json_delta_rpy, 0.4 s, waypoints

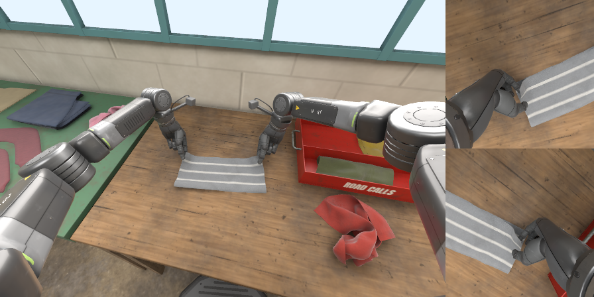R 518 -97 841, -69 23 -68, 71 2 -71, 11, tips 15 28 124, 15 65 125, 6 44 74, -9 40 66, -21 39 59. L 519 182 841, -68 -27 -68, -71 -2 71, 12, tips 15 -28 124, 15 -66 125, 6 -43 74, -10 -40 66, -21 -39 60. Base. Head 4 46. Camera 96 6 1375, 66 5 -75, 7 -100 0

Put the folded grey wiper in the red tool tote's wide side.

{"right": {"position": {"x": 33.8, "y": 0.7, "z": 46.8}, "rotation": {"roll": 0.0, "pitch": 0.1, "yaw": 0.0}, "grip": 0.14, "thumb": {"thumb_x": 0.1, "thumb_y": -2.0, "thumb_z": 0.0}, "index": {"index_x": -0.8, "index_y": 2.0, "index_z": 0.0}, "middle": {"middle_x": 0.0, "middle_y": -0.1, "middle_z": 0.0}, "ring": {"ring_x": 0.0, "ring_y": 0.0, "ring_z": 0.1}, "little": {"little_x": 0.2, "little_y": -0.3, "little_z": 0.5}}, "left": {"position": {"x": 33.8, "y": 0.4, "z": 47.2}, "rotation": {"roll": 0.0, "pitch": 0.0, "yaw": -0.1}, "grip": 0.15, "thumb": {"thumb_x": 0.1, "thumb_y": 1.3, "thumb_z": 0.1}, "index": {"index_x": -0.9, "index_y": -1.7, "index_z": 0.1}, "middle": {"middle_x": -0.1, "middle_y": 0.5, "middle_z": -0.6}, "ring": {"ring_x": 0.0, "ring_y": -0.1, "ring_z": 0.0}, "little": {"little_x": 0.2, "little_y": -0.1, "little_z": 0.0}}, "base": {"forward": 0.0, "left": -0.1, "turn_left": 0.0}, "head": {"pan": 0.1, "tilt": 0.0}}
